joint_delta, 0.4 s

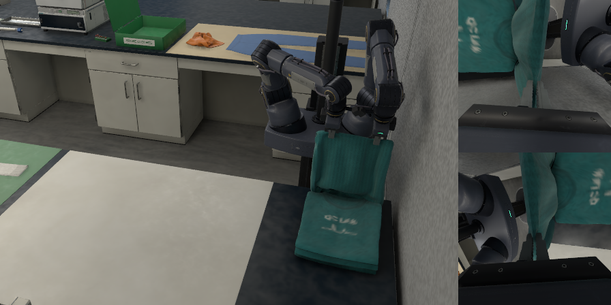R joints -17 49 36 71 -22 97 -31, 393 55 322, -38 1 -93, 93 -2 -38, 5. L joints -48 34 -58 88 5 93 -98, 397 209 322, -38 1 -93, -93 2 38, 7. Torso joints 572. Base. Camera 1856 63 1128, -82 -22 -53, -26 97 0

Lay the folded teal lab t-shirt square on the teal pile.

R506545481453475498466499 L563559533454529482482498 B500500500
